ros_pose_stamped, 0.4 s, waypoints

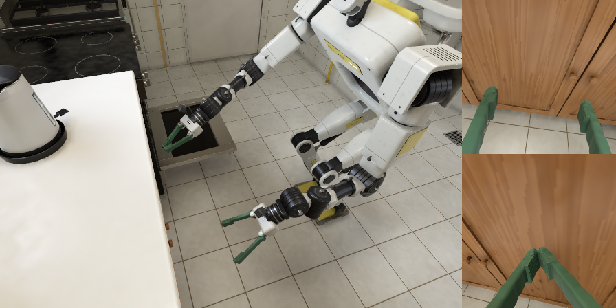R 870 -83 663, 86 27 -44, 31 -95 1, 0. L 740 364 606, 85 0 -53, 0 -100 0, 124. Camera 901 781 1494, -24 -65 -72, -95 32 2
right_pose: {position: {x: 0.8703, y: -0.0833, z: 0.6634}, orientation: {x: -0.838, y: -0.134, z: -0.523, w: 0.079}}
right_gripper: {position: 0.0000}
left_pose: {position: {x: 0.7404, y: 0.3637, z: 0.6061}, orientation: {x: -0.874, y: 0.002, z: -0.486, w: 0.001}}
left_gripper: {position: 0.1239}

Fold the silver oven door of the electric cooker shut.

right_pose: {position: {x: 0.7537, y: -0.1582, z: 0.6193}, orientation: {x: -0.853, y: -0.106, z: -0.507, w: 0.064}}
left_pose: {position: {x: 0.7406, y: 0.3635, z: 0.6062}, orientation: {x: -0.874, y: 0.001, z: -0.485, w: 0.001}}
